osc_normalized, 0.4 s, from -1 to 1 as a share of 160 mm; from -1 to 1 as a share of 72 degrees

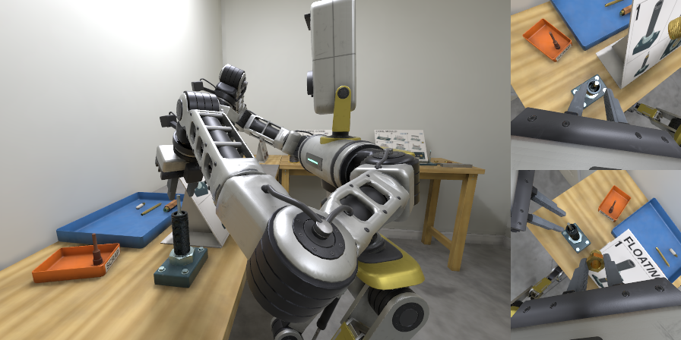R 409 -49 292, 43 20 -88, 72 -66 20, 28. L 445 85 208, 28 -50 -82, -87 -49 0, 32. Base. Camera 343 614 364, -12 -97 -20, -99 12 0

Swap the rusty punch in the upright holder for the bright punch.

[0.144, 0.341, -0.074, -0.076, 0.168, 0.000, 0.67, -0.226, 0.373, 0.234, -0.043, -0.031, 0.140, 0.15, 0.000, 0.000, 0.000]
